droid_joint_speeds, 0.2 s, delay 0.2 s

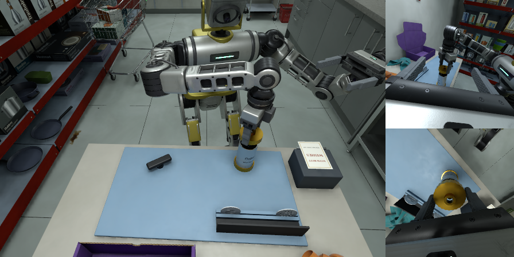R joints 105 13 -85 80 -77 100 -154, 455 -17 169, 0 0 -100, -68 74 0, 69. L joints 52 40 0 93 -55 89 -37, 436 207 331, 6 -100 -7, -100 -6 -3, 110. Torso joints 294. Base. Camera 873 -277 660, -69 13 -71, 20 98 -2

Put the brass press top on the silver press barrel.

[-0.03, 0.01, -0.01, 0.02, -0.02, -0.03, 0.01, 0.46, 0.00, 0.00, 0.00, 0.00, 0.00, 0.00, 0.00, 0.00, 0.000, 0.000, 0.000, 0.00]
